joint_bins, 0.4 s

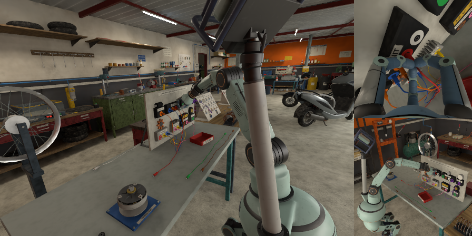R joints 33 22 76 -126 -43 -70, 644 -256 1051, 74 11 -66, -65 -10 -75, 1, tips 0 -5 130, 8 6 133, -9 5 132. Torso joints 142. Base. Camera -165 689 1333, 63 -72 -28, -76 -65 -5

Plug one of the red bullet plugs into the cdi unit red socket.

125 134 118 122 128 136 0 128 128 128 128 128 128 128 128 128 128 128 128 128
